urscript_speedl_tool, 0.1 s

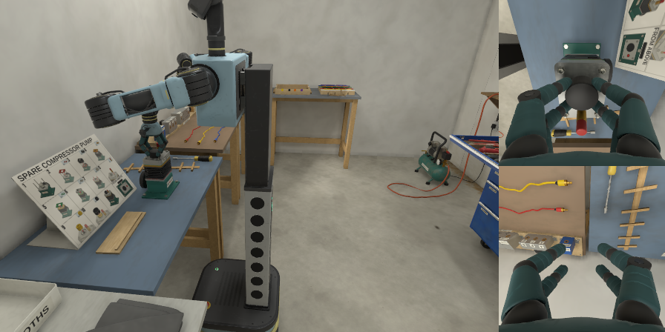R -383 341 1579, -30 93 23, -14 19 -97, 44, tips 19 -30 131, 19 30 131, -19 30 131, -19 -30 131. L -409 472 1176, 0 100 0, -99 0 12, 26, tips 19 21 130, 19 -21 130, -19 -21 130, -19 21 130. Base. Camera 667, 0 42 91, 100 0 0

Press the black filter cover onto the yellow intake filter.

speedl(in_tool([0.000, 0.000, 0.000, 0.00, 0.00, 0.00]), a=5) # right
rq_move(155) # right
set_thumb([0.000, 0.000, 0.000]) # right
set_index([0.000, 0.000, 0.000]) # right
set_middle([0.000, 0.000, 0.000]) # right
set_ring([0.000, 0.000, 0.000]) # right
speedl(in_tool([0.002, 0.001, -0.012, 0.00, 0.00, 0.00]), a=5) # left
rq_move(227) # left
set_thumb([-0.001, 0.023, 0.012]) # left
set_index([0.000, -0.042, 0.016]) # left
set_middle([0.000, -0.043, 0.016]) # left
set_ring([0.000, 0.037, 0.016]) # left
set_base([0.000, 0.000, 0.00])
